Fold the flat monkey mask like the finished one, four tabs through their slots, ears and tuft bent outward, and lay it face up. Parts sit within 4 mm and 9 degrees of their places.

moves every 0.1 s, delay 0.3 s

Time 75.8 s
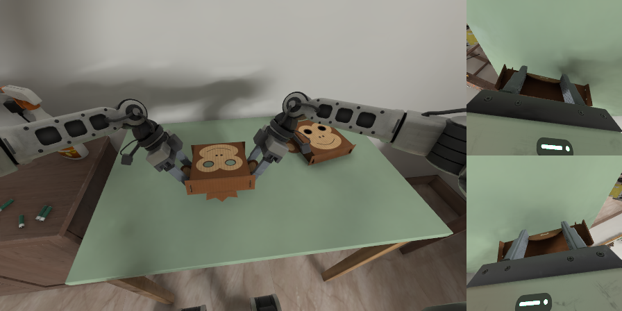C548 R511609335454585475507475403066e591550302 L468609331546588487485523596066e399546281 E493547

L502501500500501502500
hold
hold
hold
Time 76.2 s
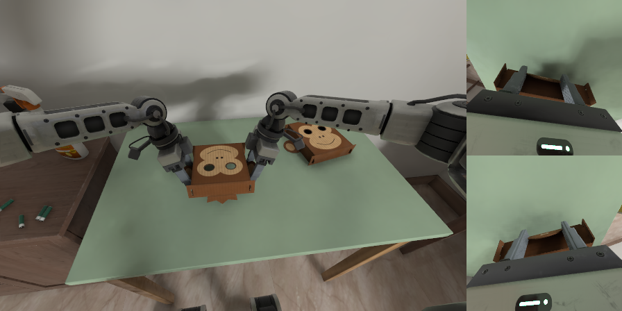C548 R511611336471594481506482402066e585546306 L468611331529595489485515598066e404542286 E493547

R498502499 L501502500
R499505500500500502500 L501505501501500498500
R499508504501501508500 L501508505503499492500
R498510509502501515500 L500510510505498486500
R498508513507501517500 L499508514510498484500
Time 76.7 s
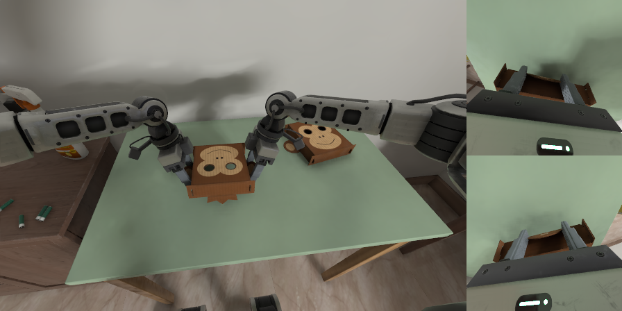C548 R511612336471594481506482402066e585546306 L468611331528595489485515598066e404542286 E493547

R498506515512501516500 L498506515516499486500
R499505511516500515500 L499505512519500488500
R499504506517500515500 L499504507520501489500
R500499503518498514500 L499499503521501489500
